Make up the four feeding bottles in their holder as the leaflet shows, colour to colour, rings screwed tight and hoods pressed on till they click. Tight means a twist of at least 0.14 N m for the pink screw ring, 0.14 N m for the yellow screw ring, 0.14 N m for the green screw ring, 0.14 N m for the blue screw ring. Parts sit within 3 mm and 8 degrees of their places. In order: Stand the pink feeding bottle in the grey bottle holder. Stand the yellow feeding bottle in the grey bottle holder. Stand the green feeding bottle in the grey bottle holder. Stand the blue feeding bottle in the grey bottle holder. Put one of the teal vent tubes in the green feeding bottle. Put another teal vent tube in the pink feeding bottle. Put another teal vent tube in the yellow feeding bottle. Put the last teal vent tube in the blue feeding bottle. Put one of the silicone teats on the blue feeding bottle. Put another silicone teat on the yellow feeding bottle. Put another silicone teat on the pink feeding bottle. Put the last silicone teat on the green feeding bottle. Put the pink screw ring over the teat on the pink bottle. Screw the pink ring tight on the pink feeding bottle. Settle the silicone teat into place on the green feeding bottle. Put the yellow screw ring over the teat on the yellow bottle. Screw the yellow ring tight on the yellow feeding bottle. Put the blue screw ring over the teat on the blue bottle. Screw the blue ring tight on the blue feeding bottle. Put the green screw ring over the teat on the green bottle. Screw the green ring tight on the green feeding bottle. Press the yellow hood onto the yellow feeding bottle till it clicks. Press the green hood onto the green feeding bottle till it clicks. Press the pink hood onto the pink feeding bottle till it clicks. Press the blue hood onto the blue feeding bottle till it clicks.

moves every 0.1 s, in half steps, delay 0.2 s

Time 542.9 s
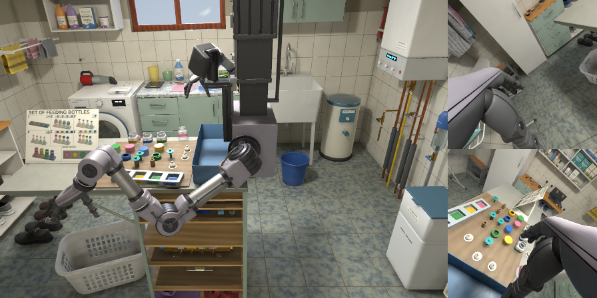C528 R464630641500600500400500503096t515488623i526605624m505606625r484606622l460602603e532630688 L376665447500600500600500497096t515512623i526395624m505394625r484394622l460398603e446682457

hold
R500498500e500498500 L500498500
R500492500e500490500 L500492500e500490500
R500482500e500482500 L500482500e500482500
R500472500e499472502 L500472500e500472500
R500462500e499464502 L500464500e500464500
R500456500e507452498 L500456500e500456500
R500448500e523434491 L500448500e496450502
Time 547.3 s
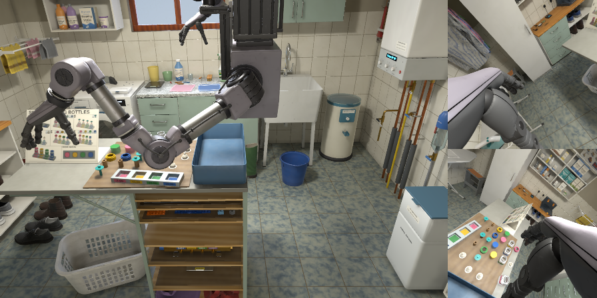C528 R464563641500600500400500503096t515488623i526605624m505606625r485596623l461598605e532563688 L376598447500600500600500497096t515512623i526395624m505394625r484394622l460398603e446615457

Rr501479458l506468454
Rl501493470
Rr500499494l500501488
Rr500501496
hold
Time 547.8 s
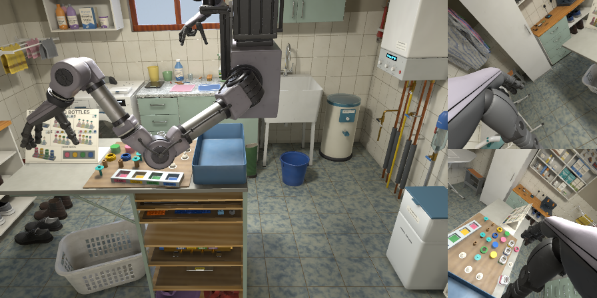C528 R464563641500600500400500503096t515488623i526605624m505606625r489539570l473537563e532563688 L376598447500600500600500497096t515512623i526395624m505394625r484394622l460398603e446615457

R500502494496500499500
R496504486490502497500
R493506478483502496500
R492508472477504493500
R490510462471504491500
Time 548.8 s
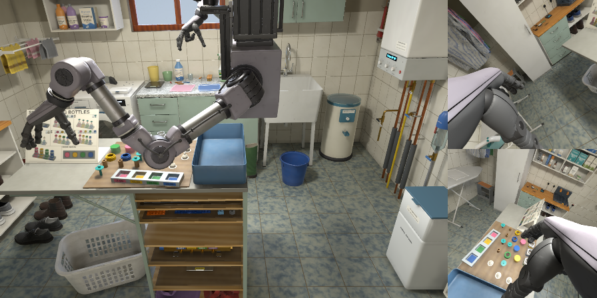C528 R462566627512593465401515508096t515488623i526605624m505606625r489540566l473537560e527564689 L376598447500600500600500497096t515512623i526395624m505394625r484394622l460398603e446615457

R488496437437522462500
R485490440434524454500
R481482445432528444500
R476476451428532433500
R468474460426534424500
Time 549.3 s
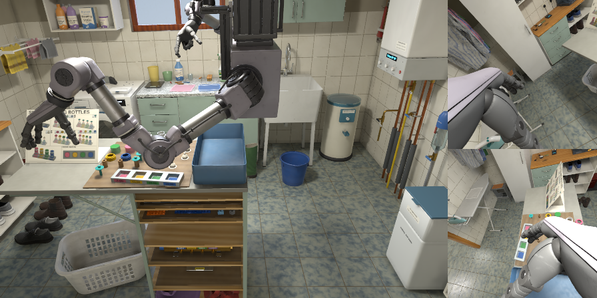C528 R460563609526553419415553507096t515488623i526605624m505606625r489540566l473537560e519570690 L376598447500600500600500497096t515512623i526395624m505394625r484394622l460398603e446615457

R461474472427534414500
R449476486429534405500
R438484499427536395500
R427496511427534385500
R418510525427530377500
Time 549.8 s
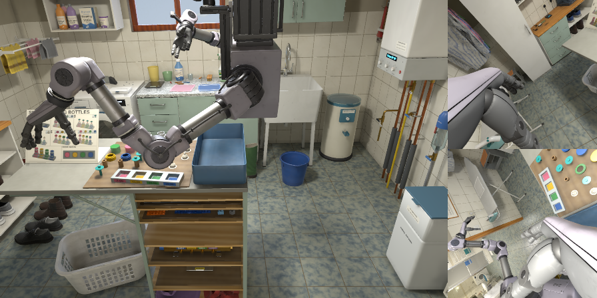C528 R447553601501469405483594469096t515488623i526605624m505606625r489540566l473537560e514581691 L376598447500600500600500497096t515512623i526395624m505394625r484394622l460398603e446615457

R409530538426526371500 L500500500
R407554547424524367500
R409576554424520364500
R402596569415524359500
R397600580418534372500
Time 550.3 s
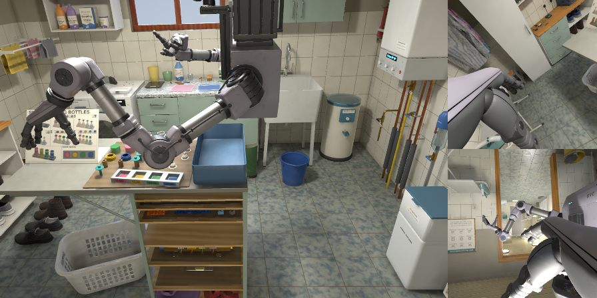C528 R424560611435454439549537421096t515488623i526605624m505606625r489540566l473537560e515595689 L376598447500600500600500497096t515512623i526395624m505394625r484394622l460398603e446615457

R400588586431544399500
R409572588448552422500
R423560587461552438500
R436558584467552446500
R451564579470548448500
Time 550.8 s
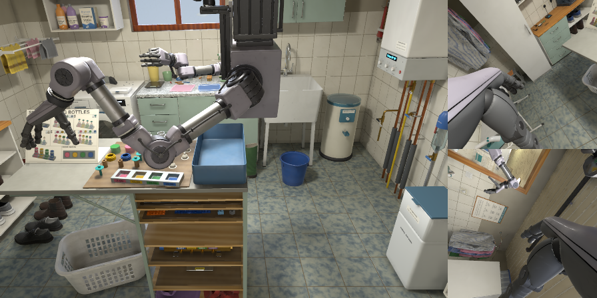C528 R398585634402512483507445417096t515488623i526605624m505606625r489540566l473537560e518608686 L376598447500600500600500497096t515512623i526395624m505394625r484394622l460398603e446615457

R466570571472544447500
R479574564470542448500
R492578559472542450500
R502578549473538451500
R512574539475534452500
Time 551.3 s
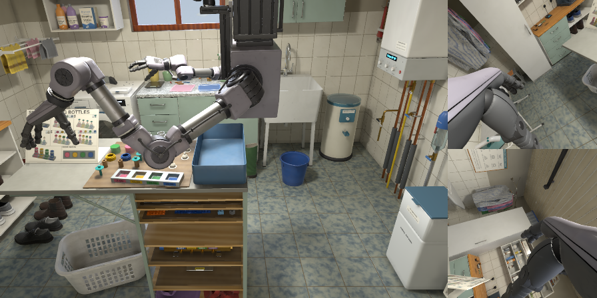C528 R388607654419557510448435444096t515488623i526605624m505606625r489540566l473537560e516615683 L376598447500600500600500497096t515512623i526395624m505394625r484394622l460398603e446615457

R519574530477530454500
R526572522478528455500
R531566516481526458500
R533558510483522459500
R535552506484520463500
